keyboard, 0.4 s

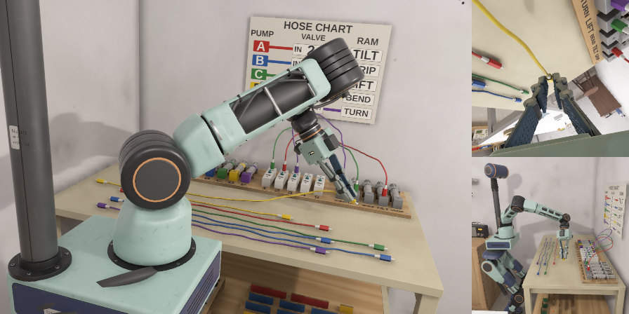R 336 406 1006, 59 78 -20, 56 -22 80, 13. Camera 1295, 2 31 95, 100 -7 0

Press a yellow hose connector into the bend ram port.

> d21 r31 w14 i17 e14 j10 x13
